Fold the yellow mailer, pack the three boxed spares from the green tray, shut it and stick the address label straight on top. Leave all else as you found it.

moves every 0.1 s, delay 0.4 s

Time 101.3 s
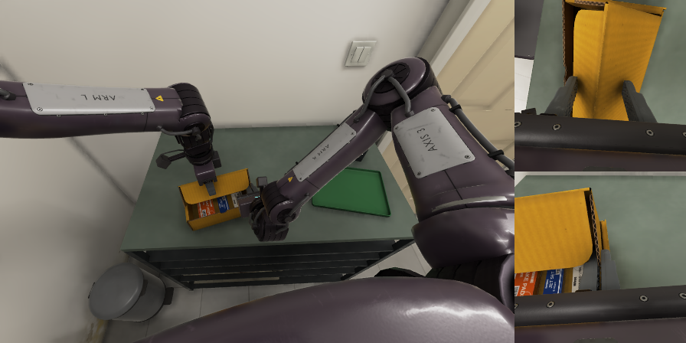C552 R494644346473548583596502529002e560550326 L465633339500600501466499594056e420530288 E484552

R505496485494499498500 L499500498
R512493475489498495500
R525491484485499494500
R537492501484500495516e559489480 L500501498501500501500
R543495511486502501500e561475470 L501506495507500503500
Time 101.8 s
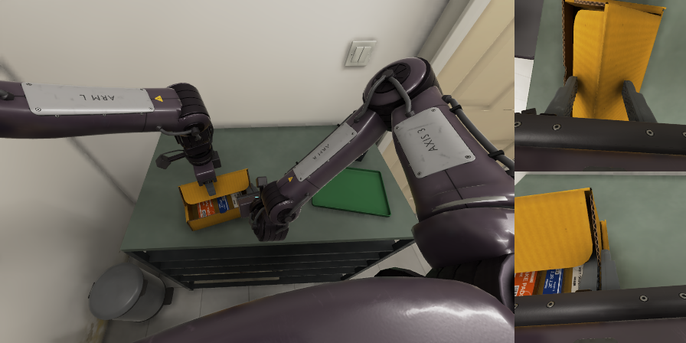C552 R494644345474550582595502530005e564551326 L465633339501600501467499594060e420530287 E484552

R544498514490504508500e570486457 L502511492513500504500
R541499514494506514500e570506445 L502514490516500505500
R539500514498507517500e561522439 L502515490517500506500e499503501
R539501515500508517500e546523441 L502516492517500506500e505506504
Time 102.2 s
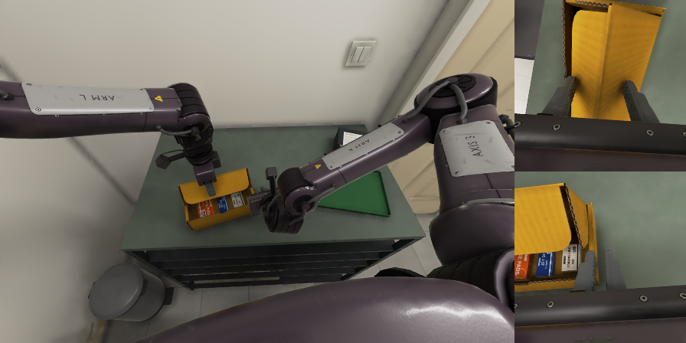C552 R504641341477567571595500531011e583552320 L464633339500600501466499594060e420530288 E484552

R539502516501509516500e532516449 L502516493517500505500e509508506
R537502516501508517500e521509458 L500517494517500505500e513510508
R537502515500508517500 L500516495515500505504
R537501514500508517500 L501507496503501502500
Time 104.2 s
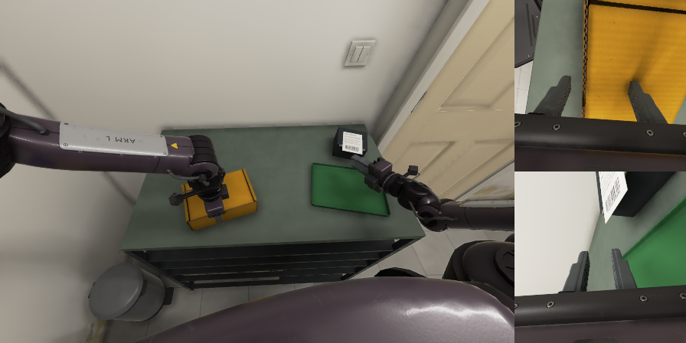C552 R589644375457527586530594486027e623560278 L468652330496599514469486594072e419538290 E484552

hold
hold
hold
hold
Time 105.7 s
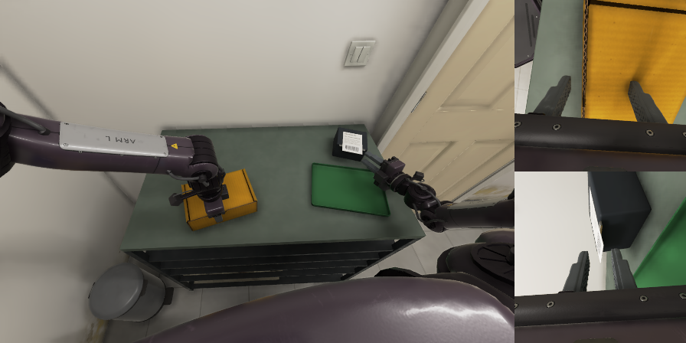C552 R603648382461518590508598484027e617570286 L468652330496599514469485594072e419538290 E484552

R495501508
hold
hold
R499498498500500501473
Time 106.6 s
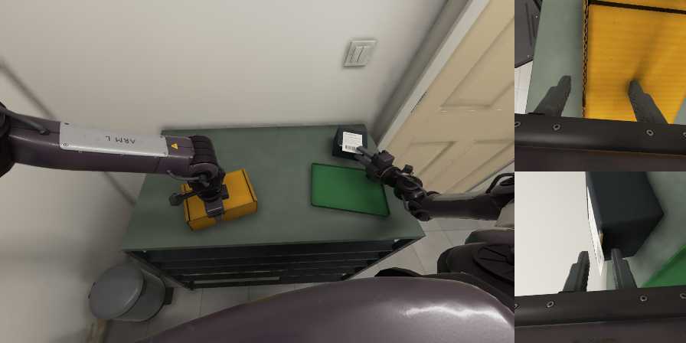C552 R599650391461518590507598484027e613575290 L468652330496599514469485594072e419538290 E484552

R499500498
R499489498
R498475498
R492462495
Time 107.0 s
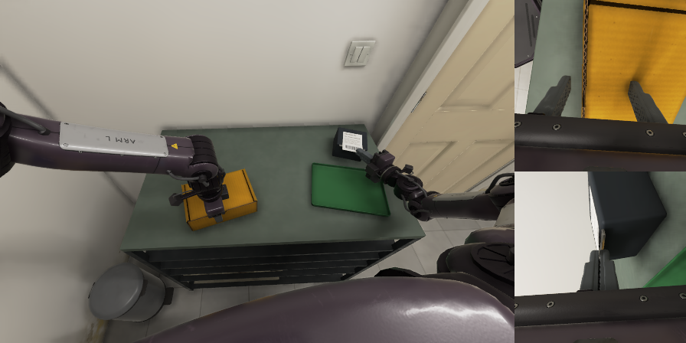C552 R599649392461517590506599484000e613575291 L468652330496599514469485594072e419538290 E484552

R483458491500498499500 L499500498
R467472485500495499500 L497490500499500499500
R454489479500493500500 L493479505499500498460
R448498476500493500500 L483479515497500497460
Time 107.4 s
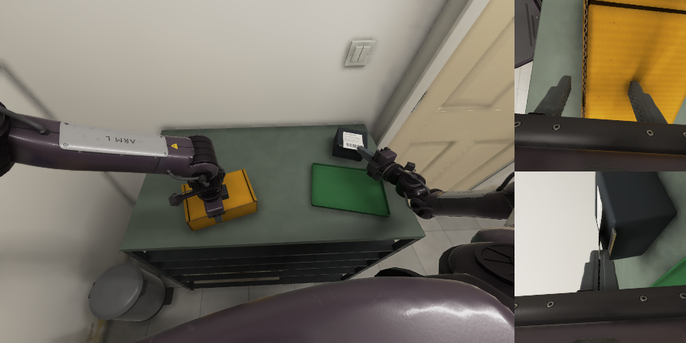C552 R598643391461518590507598484000e618566285 L467652330495599514469486594072e419538290 E484552

R448500476500492500500 L473487523495500495460
R448500476500492500500 L469493527495500494460
R448500476501492500500 L470495527496500494460
R449500476501493500500 L475496522497500495472e494512500
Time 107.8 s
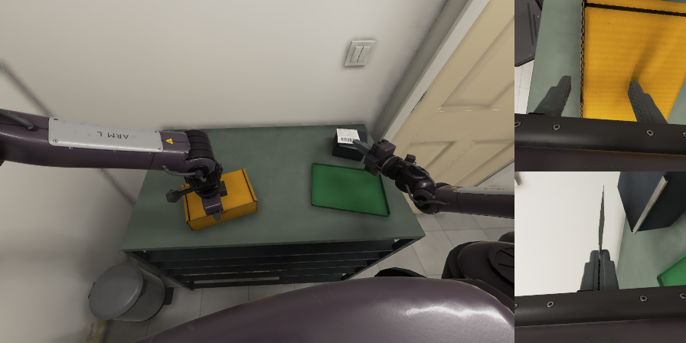C552 R582633384455518587508598484000e622560279 L466647332498599512469488594072e416535288 E484552

R450500476500493501500e495504512 L481496516497500496500
R449500476500492501500 L490498508
R449500476500492500500
R449502475500493500500
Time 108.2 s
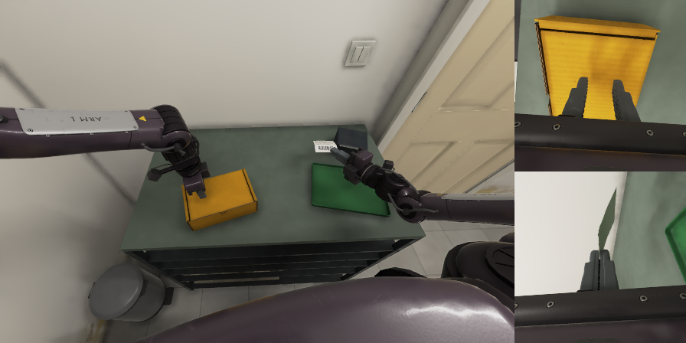C552 R560634374445518582510598486000e622561280 L453644344506600505468497595016e411537286 E484552

R449500476500493500500 L499499498
R448500475500492500500
R449500476500492500500
R449500476500493500500e483514521
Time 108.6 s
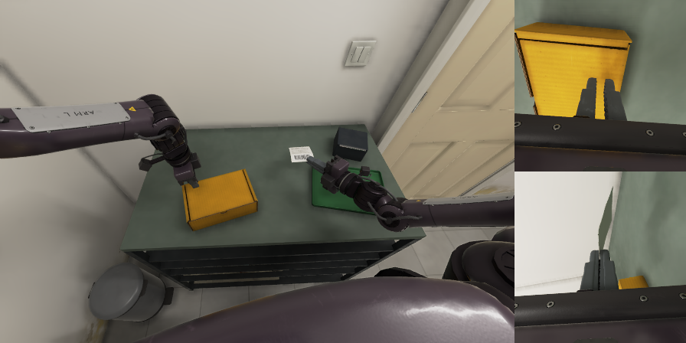C552 R541634365437518576511598486000e620563284 L450643347509600503468500595009e411538286 E484552

R449500476500493500500e481513523
R449500476500492500500e479514522
R449500475500492500500e477516521
R449500475500493500500e475517520
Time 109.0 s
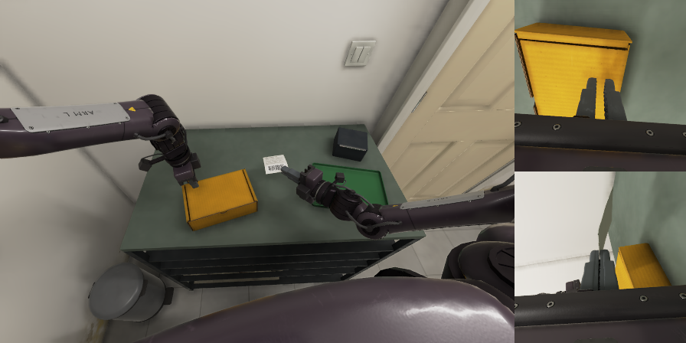C552 R519635355429518569513598488000e616568290 L450643347508600503468500595009e411538286 E484552

R450500475500493500500e473517519
R455500478500493500500e473515517
R462500481500494500500e476513514
R479500489
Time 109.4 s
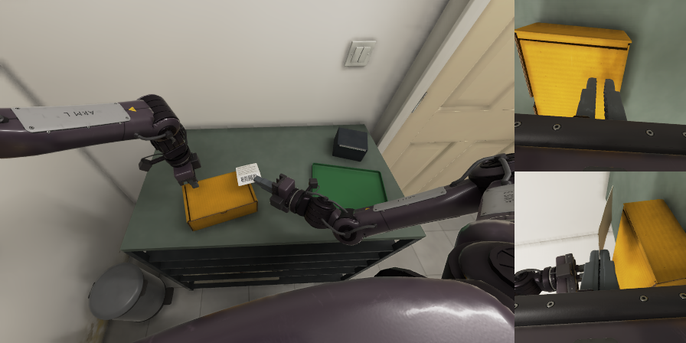C552 R496635345422517560514598489000e607574300 L450643347508600503468500595009e411538286 E484552

R494499495
hold
R501499499
hold
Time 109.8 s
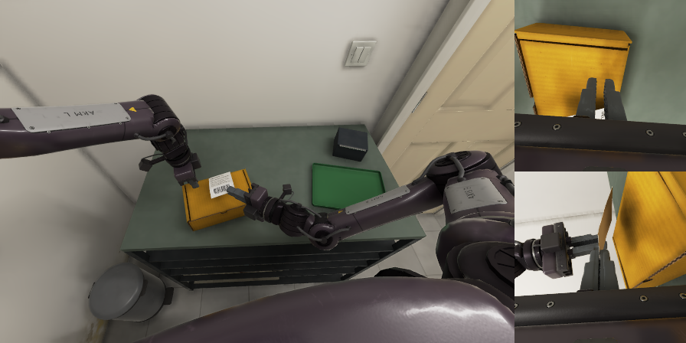C552 R477635336416517552515598490000e596581307 L450643347508600503468500595009e412538286 E484552

hold
hold
R500500499
R500500499
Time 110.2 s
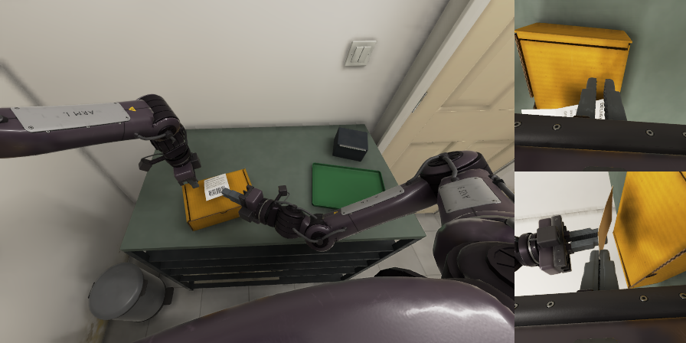C552 R475635335416518552515598490000e595581307 L450643347508600503468500595009e411538286 E484552

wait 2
R500510499
R500520498
R499519497
R499514498 L502500500
R500512499 L514502504
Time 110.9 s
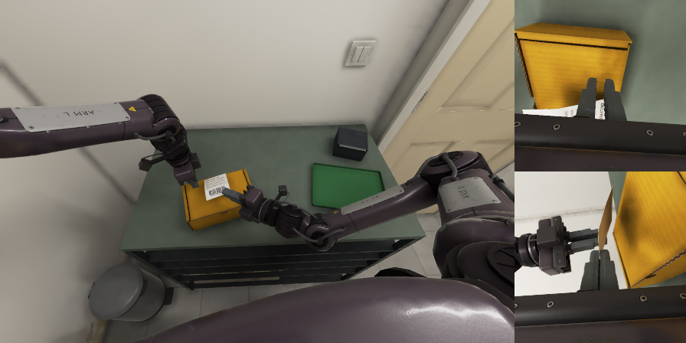C552 R475635335416518552515598490000e595581307 L450643347508600503468500595009e411538286 E484552

R500511499 L527504508
R501507499 L533508510
R501502499 L530510509
L518512504
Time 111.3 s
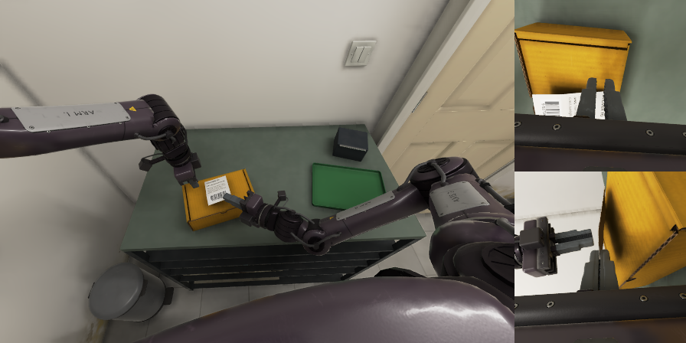C552 R475644335416518552515598490000e592587307 L451643348508600503468500595009e414539287 E484552

L506511501
L500510499
R498499498501500499510 L499507499
R499499498500500500509 L499505498
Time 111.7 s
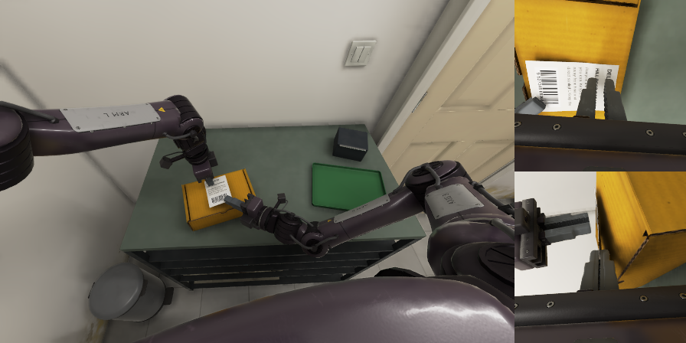C552 R475647335416517552514598490000e591588306 L464647352508600503468500595009e423544292 E484552

hold
hold
R501499498
R513496491 L499505498
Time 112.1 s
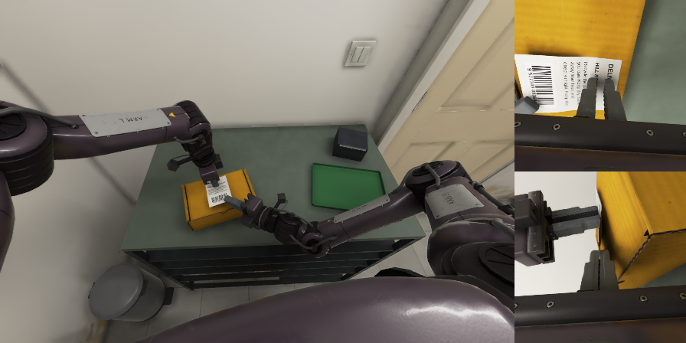C552 R476647336417518552515598491000e591588307 L465650353508600503468500595009e424546293 E484552

R527492485501500500540e521487492 L499504498
R539487489501500500540e531477488 L500498495
R544481498500500500540e539472479 L502492491
R546478506500500500540e541469472 L505490481
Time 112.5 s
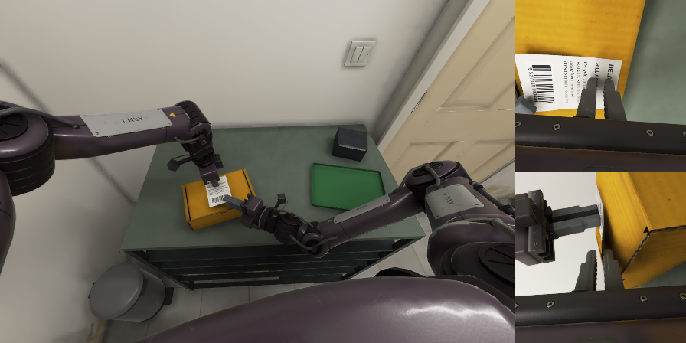C552 R476646335416517552515598490008e593587306 L465650353508600503468500595009e424546293 E484552

R546476510500500500540 L507492473
R546476511501500500540 L505502479e495497498
R544478511500500500531 L501510490
R538482511500499500500 L500512497
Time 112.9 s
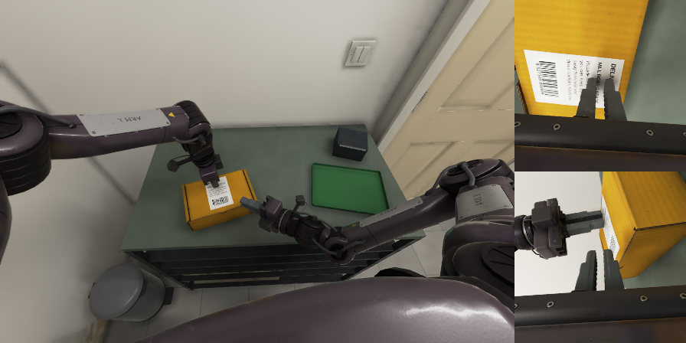C552 R494640331416518552515598490014e609576296 L465648350508600503468500595009e421544291 E484552

R529485510 L500509499
R516491505 L500506499
L500505498
L500498496
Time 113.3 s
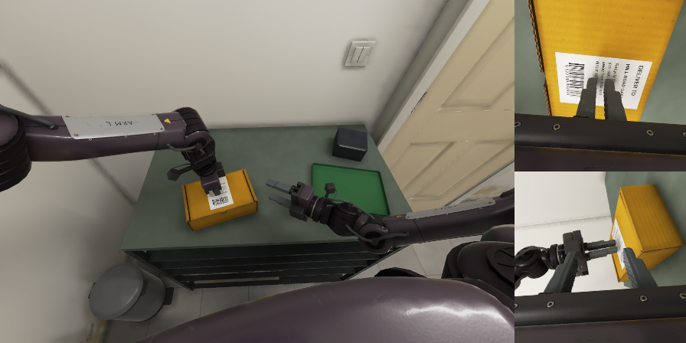C552 R514630337417518552515598490066e621562282 L467650344508600503468500595009e419544291 E484552

L502492492
L506490482
L508493473
L505501478
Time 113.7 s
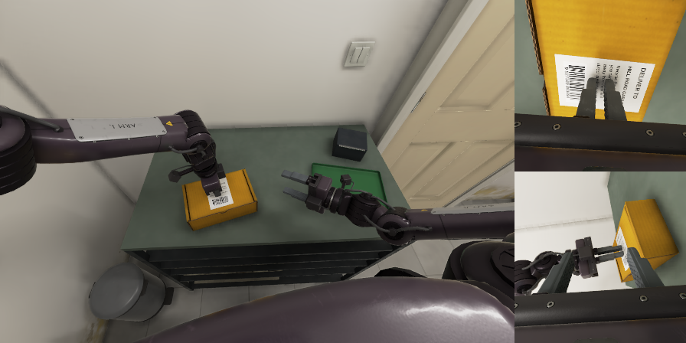C552 R520628340416518551515598491066e623559279 L467651344508600503468499595009e420544292 E484552

L502509490
L500512497
L500509499
L500506499
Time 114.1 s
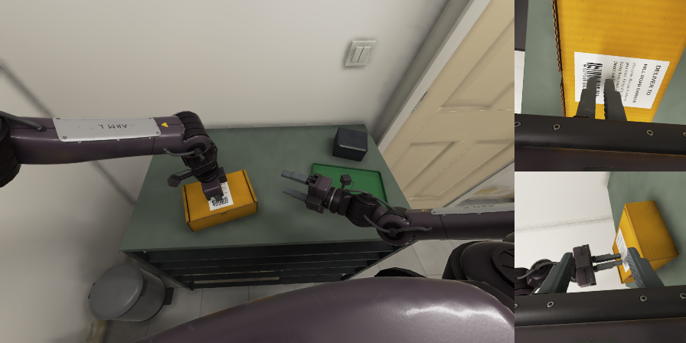C552 R520627339416518552515598491066e623559278 L470648335508600503468500595009e415542289 E484552

L499504499
L498492499
L494479498500500500540e494485495
L481472494500500500540e483478488
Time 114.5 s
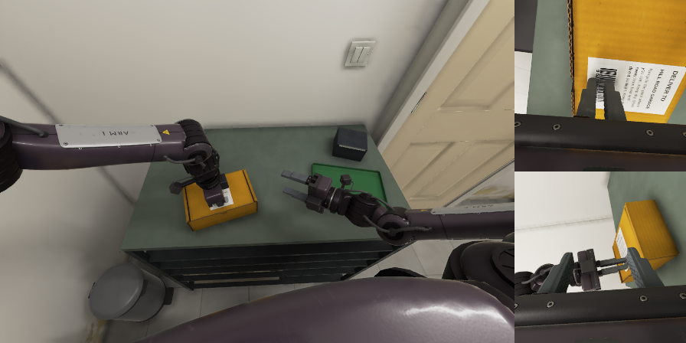C552 R520628339416518552515598491066e623559279 L470651335508600503468500595009e416544290 E484552

L467474488500500500540
L459479485500500499540
L456484486500500499540
L456486487500500500540
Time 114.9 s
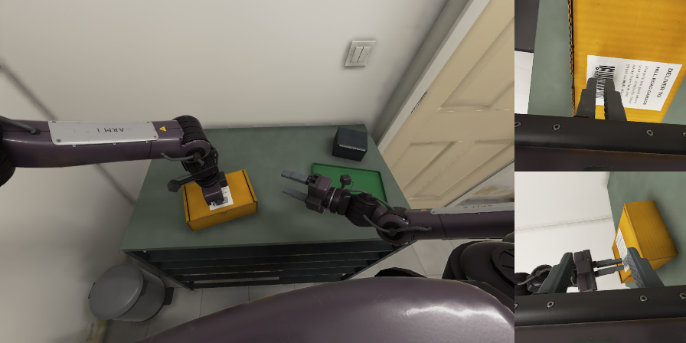C552 R520628339416518552515598491066e623559278 L469647334508600503468500595009e415541288 E484552

L457486487499500500540e476488475
L457486487499500500540
L459486487500500501531
L464489488e480502477
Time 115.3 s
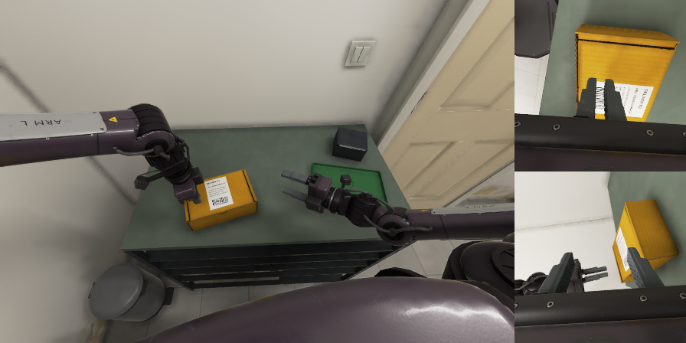C552 R520627339416518552515598491066e623559278 L451637329509600503468500595013e398533276 E484552

L472492491500500500500e484506482
L484496494e492504491
L495498498
hold
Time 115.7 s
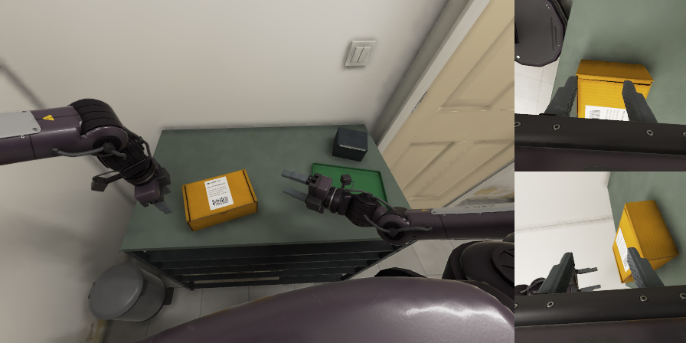C552 R520627339416518552515598491066e623559278 L433631324508600503468500595066e388530264 E484552

hold
hold
hold
R499499498
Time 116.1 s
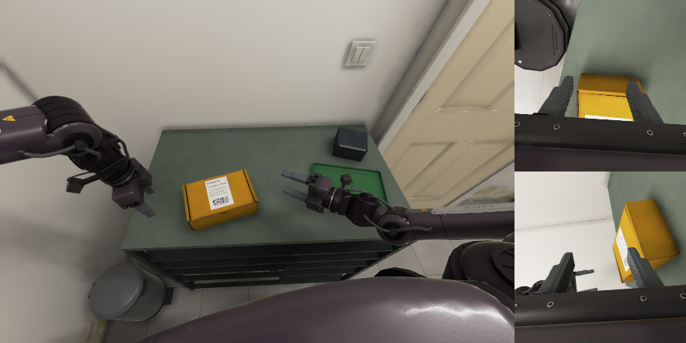C552 R520627339416518552515598491066e624559278 L427630322509600503468500595066e386531261 E484552

R499499497
hold
hold
R500499499
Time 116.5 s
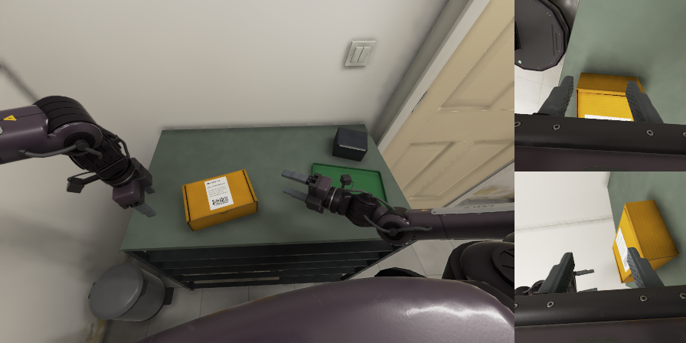C552 R520627339416518552515598491066e623559278 L427630322508600503468500595066e385531261 E484552

hold
hold
hold
hold
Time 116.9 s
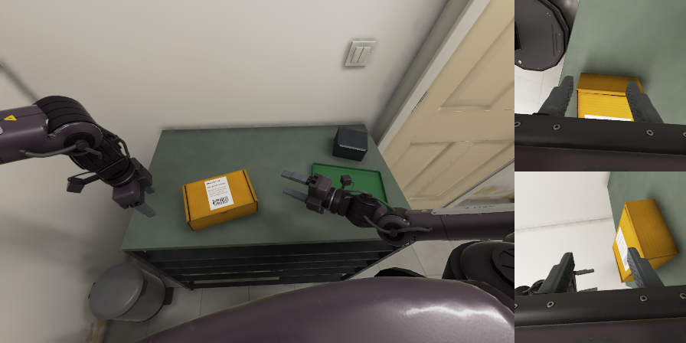C552 R520627339416518552515598491066e623559278 L427630322508600503468500595066e386531261 E484552

hold
hold
hold
hold
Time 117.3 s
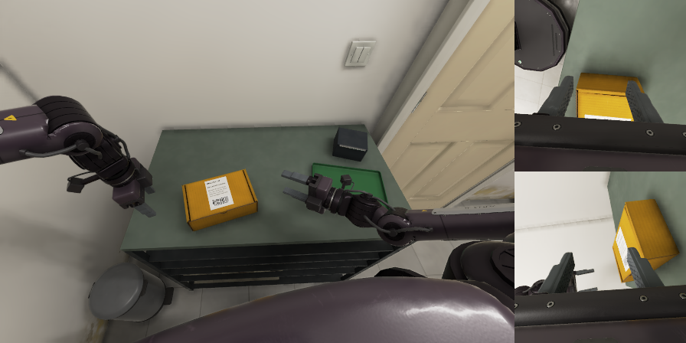C552 R520627339416518552515598491066e623559278 L427630322508600503468500595066e386531261 E484552

hold
hold
hold
hold
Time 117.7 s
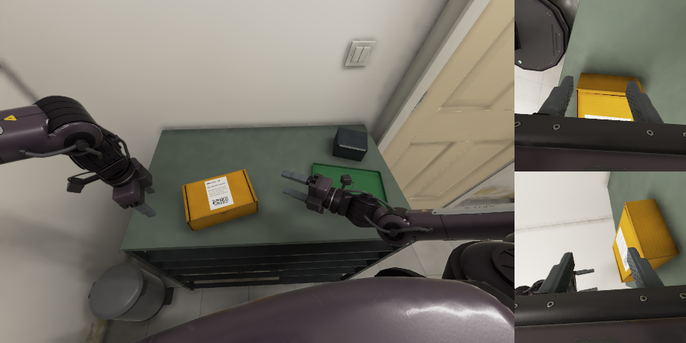C552 R520627339416518552515598491066e623559278 L427630322508600503468500595066e386531261 E484552

done
